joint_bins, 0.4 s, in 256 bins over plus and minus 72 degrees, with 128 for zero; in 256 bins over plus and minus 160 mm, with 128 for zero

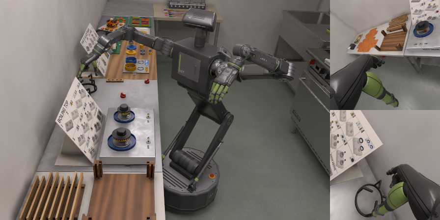R joints 116 78 -107 105 -110 57 -142, 525 -418 211, 17 -1 -99, 98 -9 17, 71, tips 15 -12 123, 15 105 124, 6 43 74, -10 40 66, -21 39 60. L joints 34 110 4 120 108 -81 30, 332 371 355, 0 0 -100, -100 0 0, 96, tips 15 12 123, 21 -106 124, 4 -106 125, -13 -107 122, -28 -104 102. Torso joints 403. Base. Camera 1403 1013 1060, -62 -56 -55, -70 72 5

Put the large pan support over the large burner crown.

128 128 128 128 128 128 128 189 128 128 128 128 128 128 128 128 128 128 128 128 128 128 128 128 128 128 128 128 128 128 255 128 128 128 128 128 128 128 128 128 128 128 128 128 128 128 128 126 112 130
